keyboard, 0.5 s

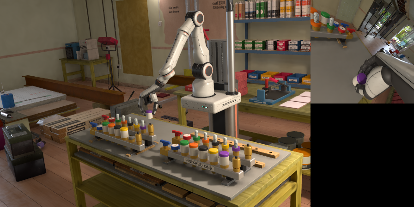R -93 652 2149, 0 100 0, -97 0 23, 33, tips 21 39 176, 34 94 178, 8 93 177, -14 58 83, -30 58 75. Base. Camera 742, -2 27 96, 100 8 0

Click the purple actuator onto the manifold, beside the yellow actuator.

> a16 r75 s79 q11 x15 ring 1 2 -3 little -1 2 -2
